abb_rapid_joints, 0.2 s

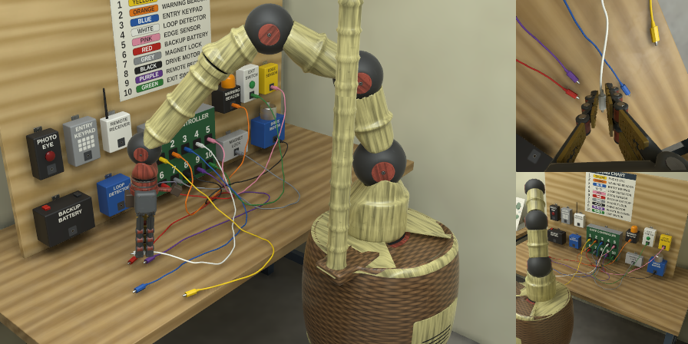R joints -51 17 35 88 3 36 -18, 396 467 849, 3 8 -100, -92 38 0, 12. Torso joints 163. Base. Camera -887 1087 1733, 71 -55 -43, -61 -79 0
MoveAbsJ [-51.2,16.9,34.5,88.1,2.6,35.8,-18.4], vmax, fine, tool0;
g_MoveTo 12.2;
Set_torso [163.4];
Set_base [0.0,0.0,0.0];

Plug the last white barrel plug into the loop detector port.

MoveAbsJ [-47.9,18.1,33.9,86.6,1.4,36.4,-11.1], vmax, fine, tool0;
g_MoveTo 0.0;
